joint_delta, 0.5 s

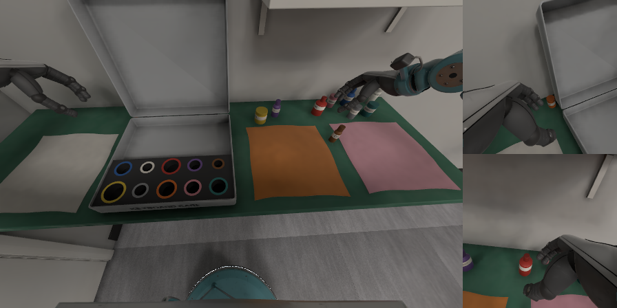R joints 92 71 -65 100 -105 54 -122, 648 -343 82, 15 47 -87, 95 -31 0, 54, tips 15 12 124, 21 81 125, 4 82 125. L joints 104 86 -70 107 95 -60 39, 565 383 137, 6 -44 -90, -99 -14 0, 53, tips 15 -13 124, 21 -81 125, 4 -81 126. Torso joints 115. Base. Camera 235 0 373, 59 0 -81, 0 -100 0

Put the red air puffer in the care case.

R522434473424486492494499t500500500i500500500m500500500 L474489486453526548474501t500500500i500500500m500500500 B500500500
